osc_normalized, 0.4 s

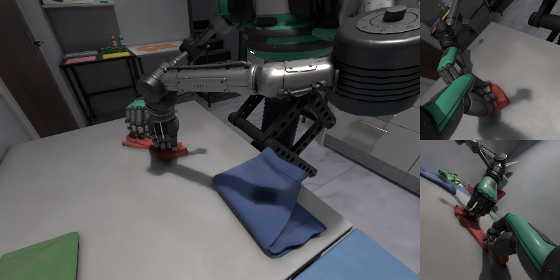R 504 -46 164, 22 54 -81, 30 76 58, 2, tips 15 39 124, 21 57 125, 4 57 125, -13 57 122, -28 59 109. L 451 71 170, 2 15 -99, 10 98 15, 7, tips 15 -37 125, 21 -58 126, 5 -58 125, -13 -58 122, -28 -60 109. Base. Camera 540 515 487, -34 -75 -57, -89 45 -5

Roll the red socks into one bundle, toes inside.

[0.000, 0.000, 0.000, 0.000, 0.000, 0.000, 0.65, -0.003, -0.006, 0.000, 0.000, 0.000, 0.000, 0.000, 0.000, 0.000, 0.000, 0.000, 0.000, 0.000, 0.000, 0.000, 0.018, 0.144, -0.012, 0.022, -0.004, -0.045, 0.87, 0.000, 0.000, 0.000, -0.001, 0.007, -0.001, 0.000, 0.006, 0.006, 0.000, 0.000, 0.000, 0.000, 0.000, 0.000, 0.000, 0.000, 0.000]
